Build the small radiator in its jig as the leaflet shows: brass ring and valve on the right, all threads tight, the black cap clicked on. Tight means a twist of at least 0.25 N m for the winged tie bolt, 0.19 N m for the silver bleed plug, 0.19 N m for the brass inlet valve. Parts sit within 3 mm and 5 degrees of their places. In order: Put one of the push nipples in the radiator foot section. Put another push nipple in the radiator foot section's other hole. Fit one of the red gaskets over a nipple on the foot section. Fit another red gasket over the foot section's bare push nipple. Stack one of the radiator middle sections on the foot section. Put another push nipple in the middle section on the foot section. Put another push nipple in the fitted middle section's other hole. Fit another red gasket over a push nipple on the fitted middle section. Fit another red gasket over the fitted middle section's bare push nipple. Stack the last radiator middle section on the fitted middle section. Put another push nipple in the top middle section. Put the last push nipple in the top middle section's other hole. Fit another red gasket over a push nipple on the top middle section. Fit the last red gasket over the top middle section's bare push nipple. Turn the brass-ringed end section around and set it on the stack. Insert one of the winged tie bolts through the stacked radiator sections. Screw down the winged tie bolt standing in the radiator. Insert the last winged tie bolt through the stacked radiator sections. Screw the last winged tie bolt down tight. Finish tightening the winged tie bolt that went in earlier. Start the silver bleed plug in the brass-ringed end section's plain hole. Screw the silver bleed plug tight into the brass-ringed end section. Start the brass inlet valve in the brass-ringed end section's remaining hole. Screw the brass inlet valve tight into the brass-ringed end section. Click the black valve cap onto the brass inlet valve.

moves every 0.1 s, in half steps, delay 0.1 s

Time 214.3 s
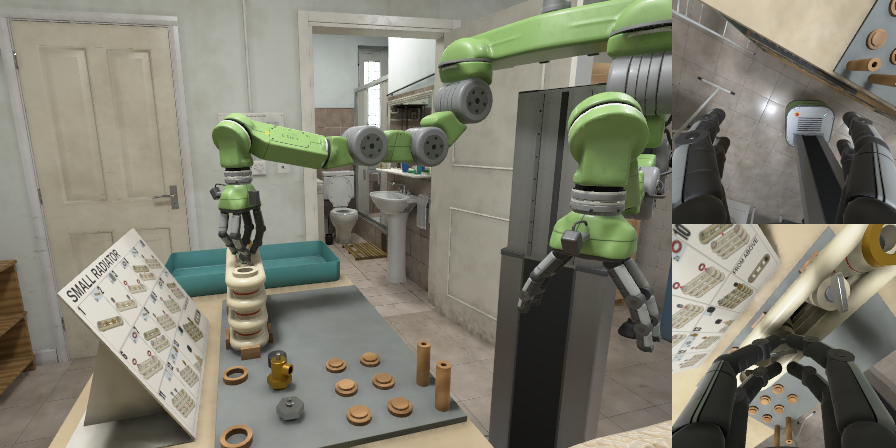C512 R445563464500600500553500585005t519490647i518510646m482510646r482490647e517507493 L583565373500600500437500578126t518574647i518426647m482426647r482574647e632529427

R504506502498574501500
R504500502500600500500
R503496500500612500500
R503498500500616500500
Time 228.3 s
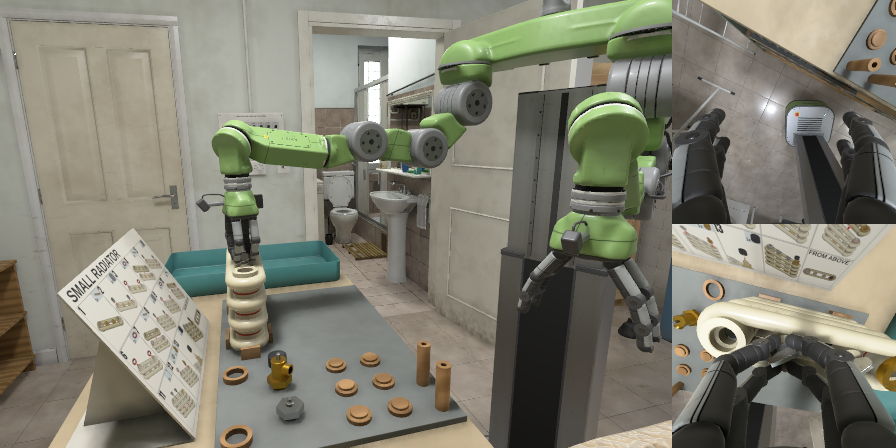C512 R445566464500600500471500596004t519490647i518509646m482510646r482489647e517506493 L583565373500600500437500578126t518574647i518426647m482426647r482574647e632530427

R506498501501616502500i500502501
R506498501500614500500
R504498502500616500500i500502501
R503498500500616500500
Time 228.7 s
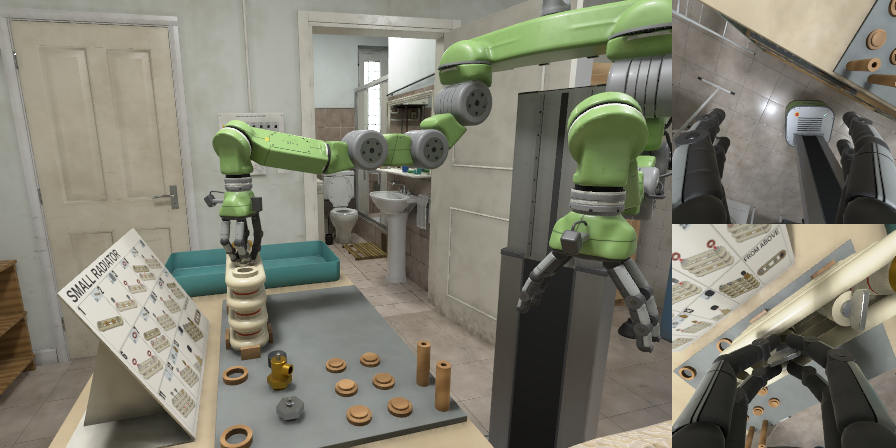C512 R445566464500600500551500586004t519490647i518510646m482510646r482489646e517511493 L583565373500600500437500578126t518574647i518426647m482426647r482574647e632530427

R504498499500614500500r500500501
R504498499500614500500i500502501
R504498499500616500500i500502501
R503498500500616500500
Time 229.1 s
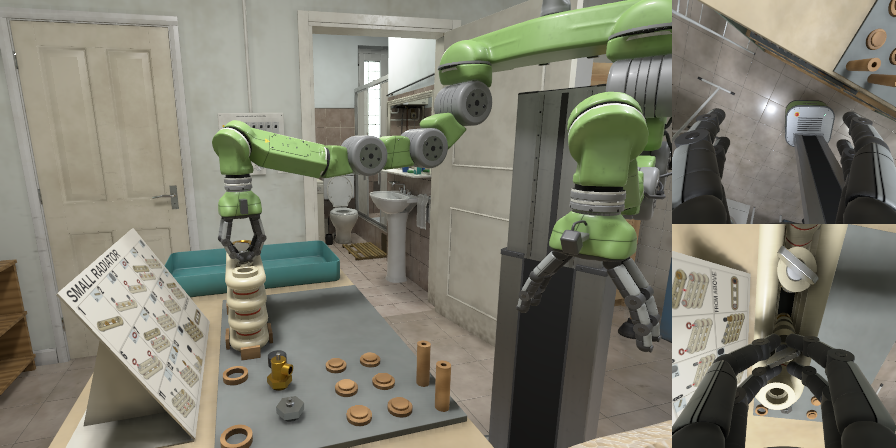C512 R445567464500600500595500531005t519490647i518510646m482510646r482489647e516513493 L583565373500600500437500578126t518574647i518426647m482426647r482574647e632530427

R503498500500614500500
R503498500500614500500
R506498501500614500500
R504498502500616500500
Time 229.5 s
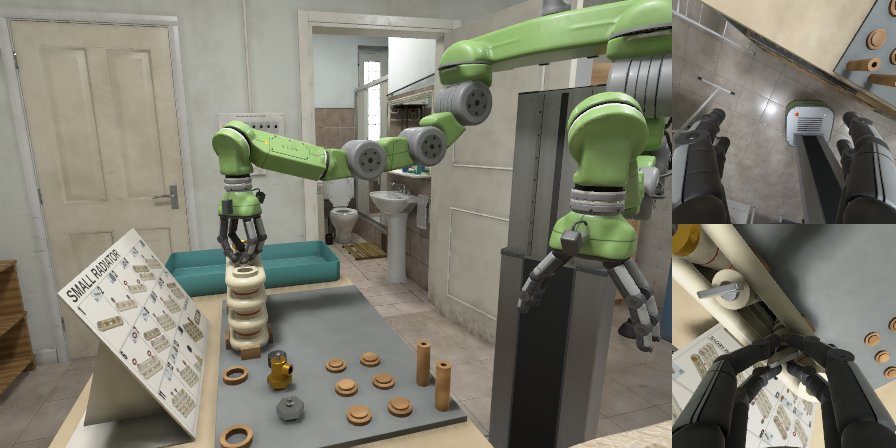C512 R445567464500600500587500451006t519490647i518511647m482510646r482489647e516515493 L583565373500600500437500578126t518574647i518426647m482426647r482574647e632530427

R503498500500616500500
R503498500500616500500r500500499
R504498502500614500500
R504498502500614500500
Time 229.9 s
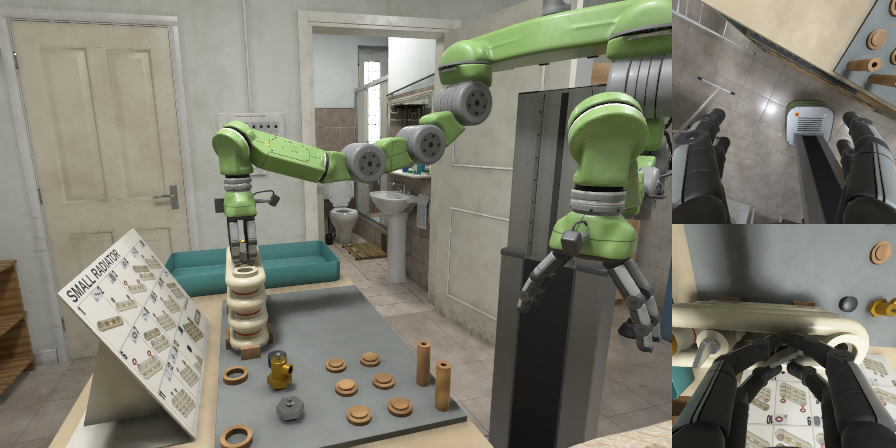C512 R445567464500600500523500403006t519490647i518511647m482510646r482489647e516517493 L583565373500600500437500578126t518574647i518426647m482426647r482574647e632530427

R504498502500614500500
R506498501500616500500i500500499
R506496501500616500500i500499499
R506496501500616500500
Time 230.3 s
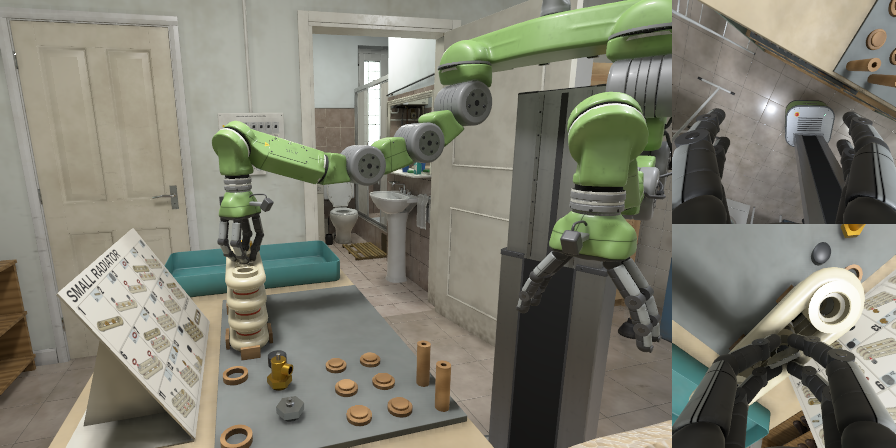C512 R445567464500600500444500417006t519490647i518512647m482510646r482490646e515519493 L583565373500600500437500578126t518574647i518426647m482426647r482574647e632530427

R506498501500616500500i500499500r500499501
R504498499500614500500
R504498495500610500500i500499500
R504498495500592500500
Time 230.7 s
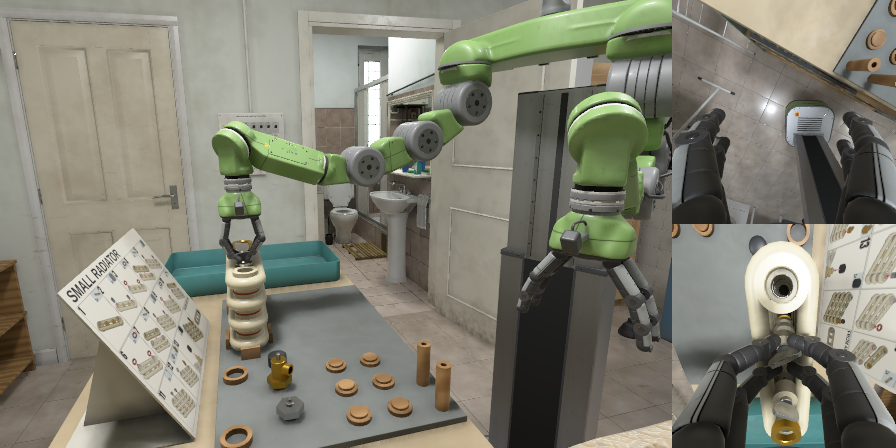C512 R445567464500600500400500495006t519490647i518511647m482510646r482490646e515519492 L583565373500600500437500578126t518574647i518426647m482426647r482574647e632530427

R505496494500570500500
R505496497501540502500
hold
hold
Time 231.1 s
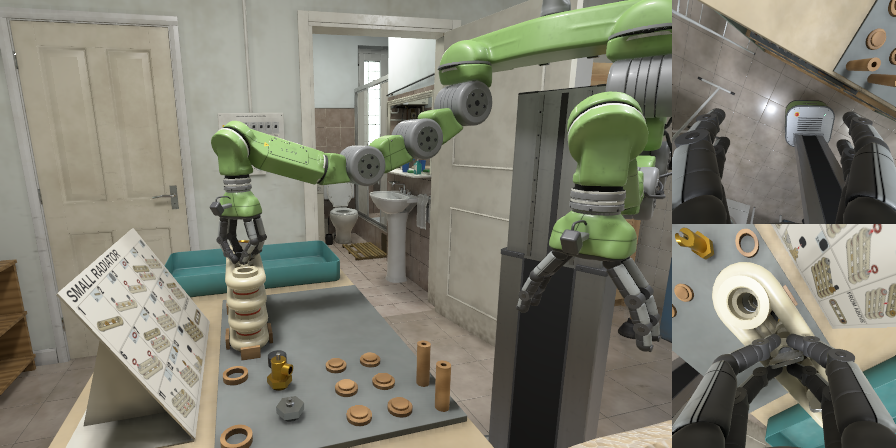C512 R445567463500600500407500537005t519490647i518511647m482510646r482490646e515519492 L583565373500600500437500578126t518574647i518426647m482426647r482574647e632530427

Rr500498501
hold
R504492502500494500500
R503480505500478500500
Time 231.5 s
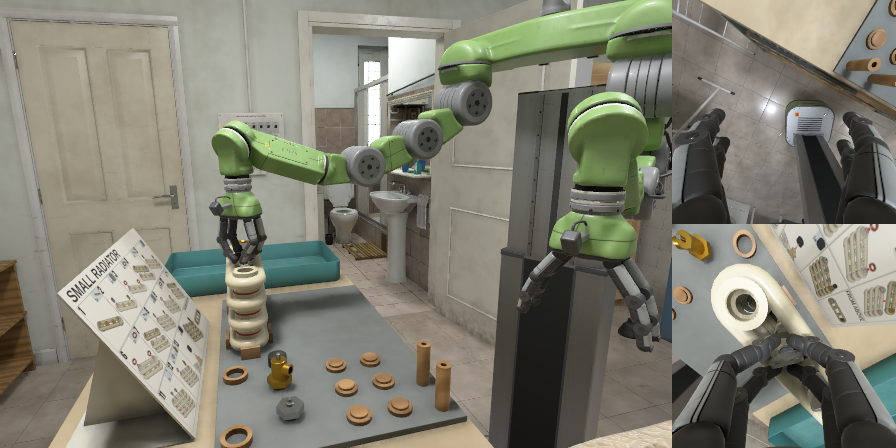C512 R445567463500600500407500536005t519490647i518511647m482510646r482490647e515519492 L583565373500600500437500578126t518574647i518426647m482426647r482574647e632530427

R503468508500454500500r500499500
R505468507500426500500
R505476504500402500500r500501499
R504488502500390500500
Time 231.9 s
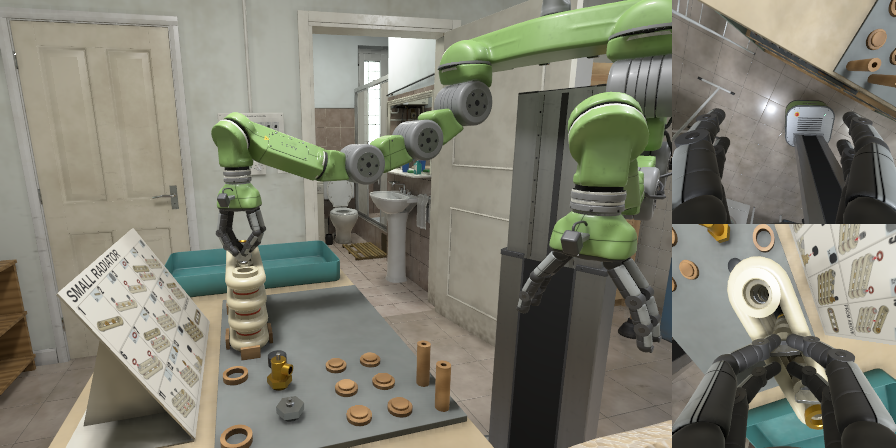C512 R445562464500600500400500506005t519490647i518511647m482510646r482488647e515518492 L583565373500600500437500577126t518574647i518426647m482426647r482574647e632530427

R503494500499386498500
R504498502502384499500
R504498502500384500500
R504498502500382500500
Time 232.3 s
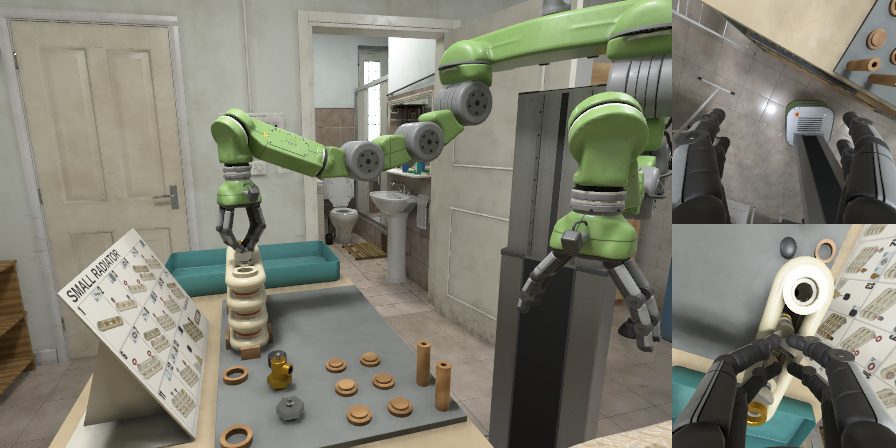C512 R445560464500600500426500432005t519490647i518511647m482510646r482489646e515516492 L583565373500600500437500578126t518574647i518426647m482426647r482574647e632530427

R503496500500384500500
R506498501500384500500
R506498501500384500500
R504498502500384500500
